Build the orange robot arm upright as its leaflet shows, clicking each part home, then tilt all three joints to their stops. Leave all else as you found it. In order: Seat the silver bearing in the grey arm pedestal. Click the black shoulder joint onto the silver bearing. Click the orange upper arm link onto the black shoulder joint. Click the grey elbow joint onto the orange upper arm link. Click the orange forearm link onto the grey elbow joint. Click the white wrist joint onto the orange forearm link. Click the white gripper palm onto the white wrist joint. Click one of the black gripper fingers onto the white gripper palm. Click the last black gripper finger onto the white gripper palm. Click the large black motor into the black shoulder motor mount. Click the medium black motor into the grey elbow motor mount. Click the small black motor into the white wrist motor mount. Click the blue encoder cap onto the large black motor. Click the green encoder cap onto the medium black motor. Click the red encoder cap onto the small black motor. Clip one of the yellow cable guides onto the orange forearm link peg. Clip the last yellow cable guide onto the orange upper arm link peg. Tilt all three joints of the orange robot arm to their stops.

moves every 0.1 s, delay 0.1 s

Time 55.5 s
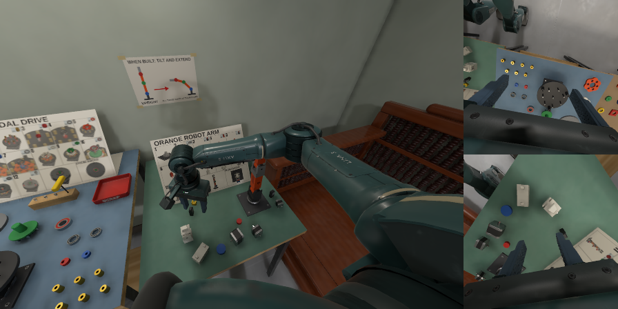C538 R469619328502600500401502514055e542554334 L385563252500600500408499462110e385509177 E478538

R479527487500469500500
R485520491500478500500
R491512495500486501500
R497505498
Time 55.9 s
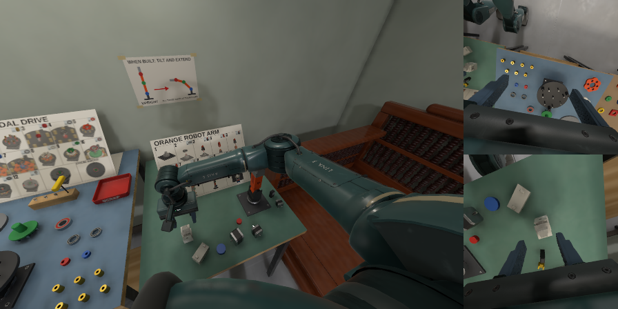C538 R460631322502600500405501469055e532559331 L385563252500600500408499462110e385509177 E478538

R500501500500499500500
hold
hold
R500512500
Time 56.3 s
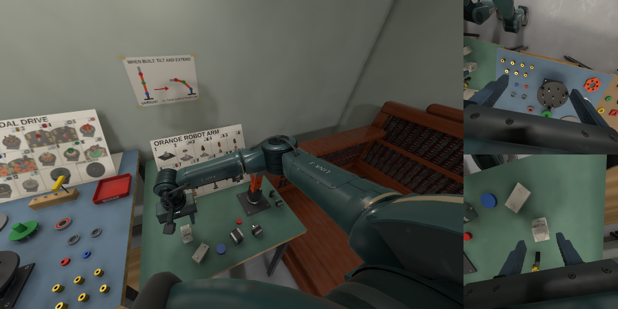C538 R459632322501600500407501464055e531560330 L385563252500600500408500462110e385509177 E478538

R500524500
R500530500
R500528500
R501528500
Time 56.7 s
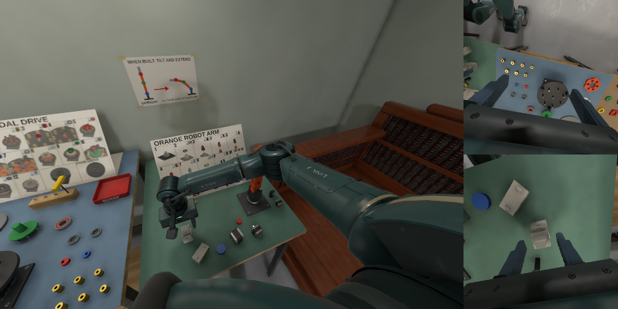C538 R459641322501600499407501464055e530564329 L385563252500600500408500462110e385509177 E478538

R501527500
R500520500
R500512500500500500460
R500506500500500500460
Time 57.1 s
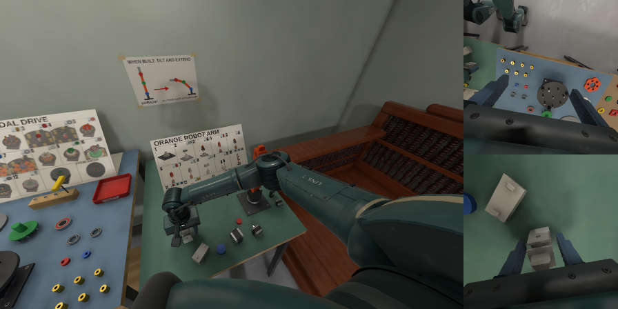C538 R459652322501600500407501464055e528570326 L385563252500600500408500462110e385509177 E478538

R500502500500500500460
R500500501501500500460
R500499501500500500466
R500500500500500500500
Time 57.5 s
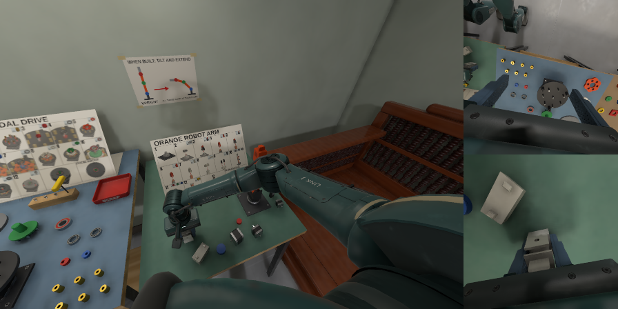C538 R459654322501600500407501464034e528570325 L385563252500600500408500462110e385509177 E478538

R500498500
R500485500
R502471501
R511461506
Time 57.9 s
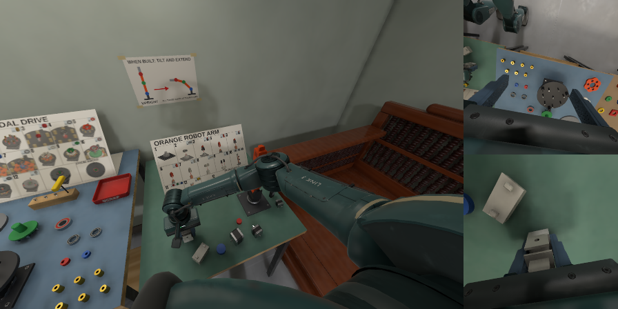C538 R459651322501600500407501464033e529569326 L385563252500600500408500462110e385509177 E478538

R521457512
R527457517
R531459519
R532459520
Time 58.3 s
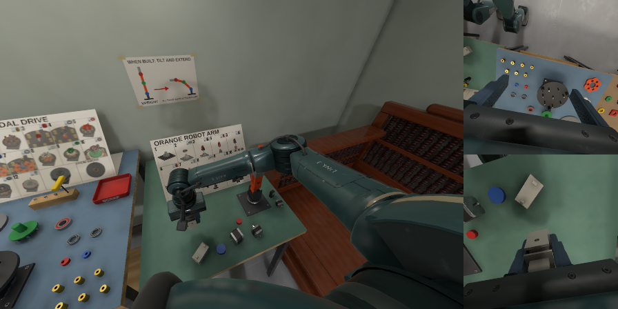C538 R467633327501600500407501464033e539559332 L385563252500600500408500462110e385509177 E478538

R532459519
R532457519
R531458518
R530458518
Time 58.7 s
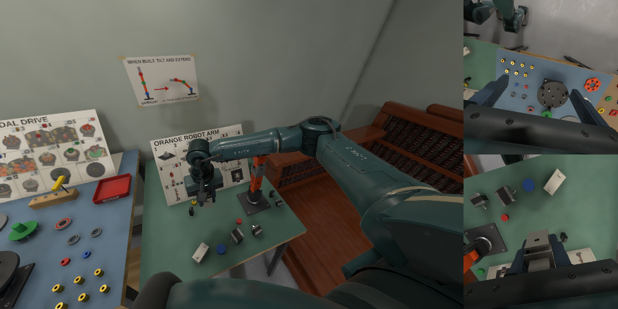C538 R481614335501600500407501464033e555548335 L385563252500600500408500462110e385509177 E478538

R530458519
R530458519e528477495 Le500500500
R531458518
R531458518
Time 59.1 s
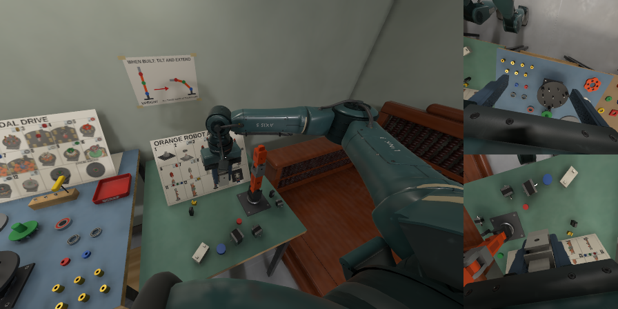C538 R495595343501600500407500464033e569538333 L385563252500600500408500462110e385509177 E478538

R530458518
R531458519
R532462520500499499500
R536470522
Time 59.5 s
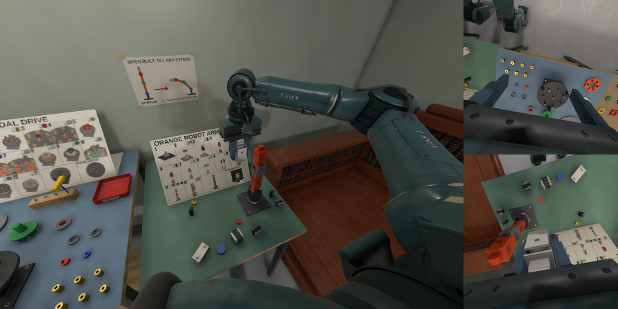C538 R509576351501600499407500464033e579531330 L385563252500600500408500462110e385509177 E478538

R538481523
R531496519
R520509513
R509510507
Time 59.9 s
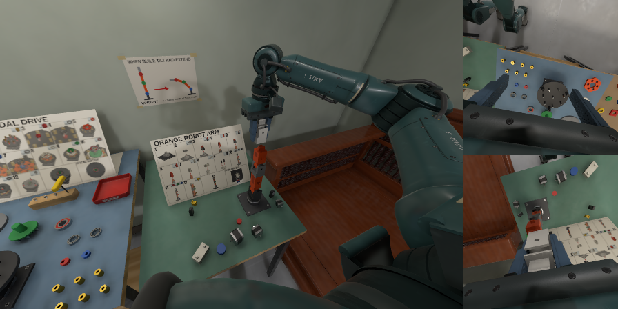C538 R524568360501600499407500463033e587530326 L385563252500600500408500462110e385509177 E478538

R502506502
hold
hold
hold
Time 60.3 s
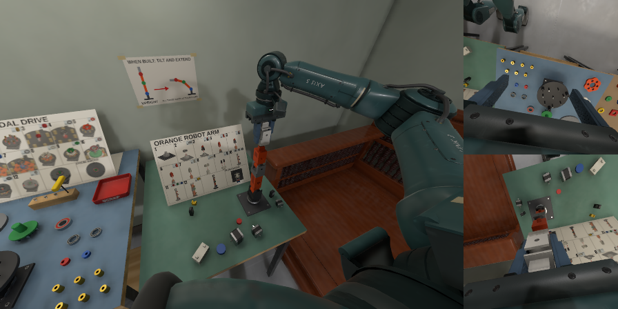C538 R526571362501600499407501463033e589531325 L385563252500600500408500462110e385509177 E478538

R500504499500500501500
R500507498
R500507499
R500505500
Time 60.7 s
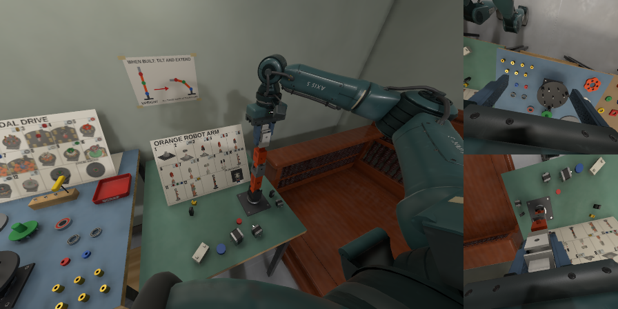C538 R526573362500600499407500463033e589532325 L385563252500600500408500462110e385509177 E478538

R500507500e500499500
R500509500
R500510500
R500512500
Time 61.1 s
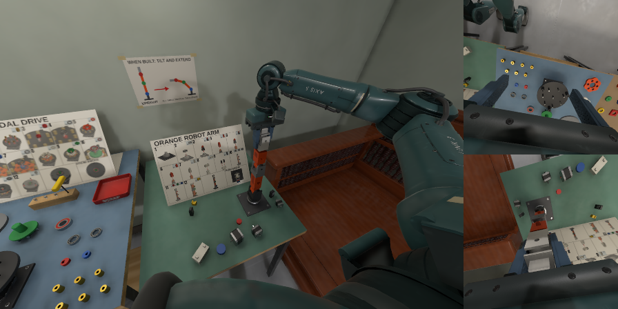C538 R526577362500600499407500463033e590532325 L385563252500600500408500462110e385509177 E478538

R500512500
R501513500500499500500
R501515500
R501516500
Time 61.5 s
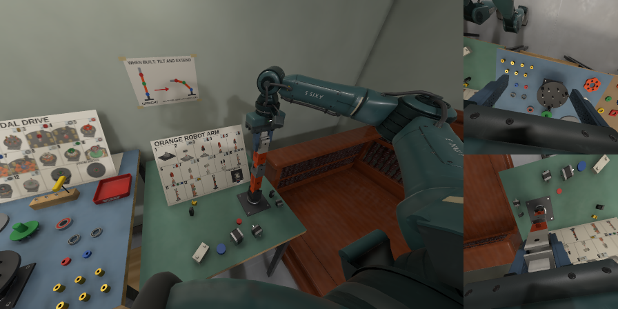C538 R526579362500600500407500463033e590534325 L385563252500600500408500462110e385509177 E478538

hold
R501515500
R500509500
R500503500
R500501500
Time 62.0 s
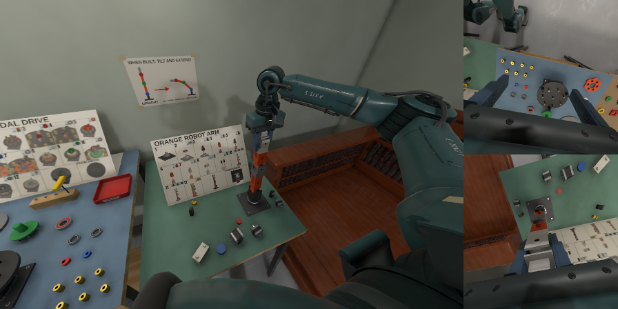C538 R526579362500600500407500463033e590534325 L385563252500600500408500462110e385509177 E478538

hold
hold
hold
R500501500500500500512
hold
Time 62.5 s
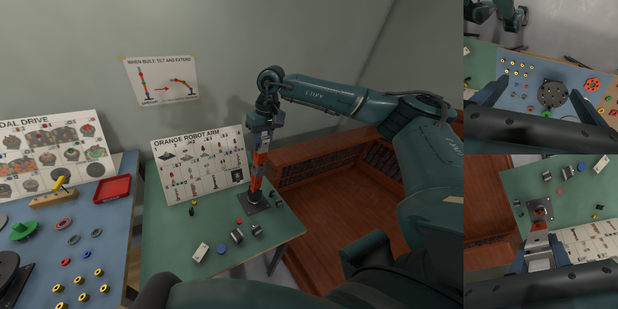C538 R526579362500600499407500463033e590534325 L385563252500600500408500462110e385509177 E478538

hold
hold
R500497500
R500485500
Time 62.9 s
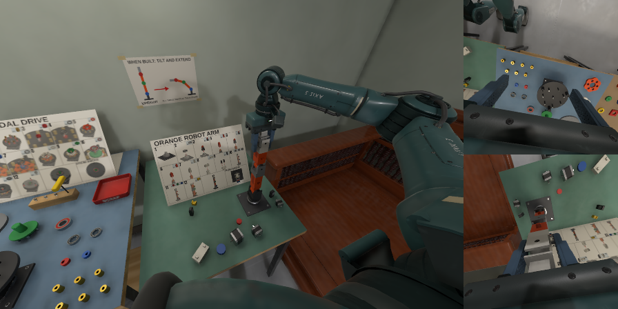C538 R526579362500600499407500463045e590534325 L385563252500600500408500462110e385509177 E478538

R499470500
R499455500
R500448497
R499456483500503500500e499474495
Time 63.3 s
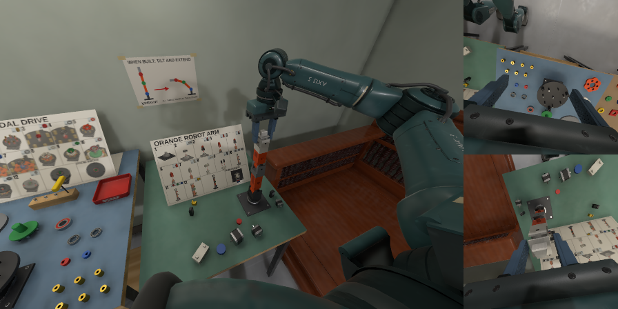C538 R526566362500600500407500463045e589529325 L385563252500600500408499462110e385509177 E478538

R498470466500507499500e507472489
R495489454500510499500e513481487
R491507450499512500500e511493491
R484525457499513500500e503502499
